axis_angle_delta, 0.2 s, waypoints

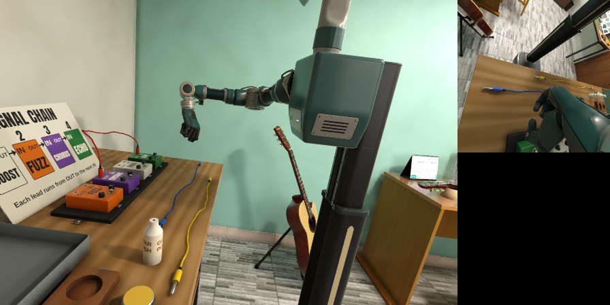R 482 -405 139, 36 -6 -93, -76 56 -33, 7, tips 18 31 106, 18 63 108, 6 43 74, -10 40 66, -22 39 60. Base. Camera 290 716 399, -1 -97 -26, -99 -2 12

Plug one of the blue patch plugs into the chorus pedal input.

position: -2.8 -1.2 -1.5; rotation: -0.56 0.62 0.55 15.0; gripper: 0.7; thumb: 0.0 0.0 0.0; index: 0.0 0.0 0.0; middle: 0.0 0.0 0.0; ring: 0.0 0.0 0.0; little: 0.0 0.0 0.0
base: 0.0 0.0 0.0
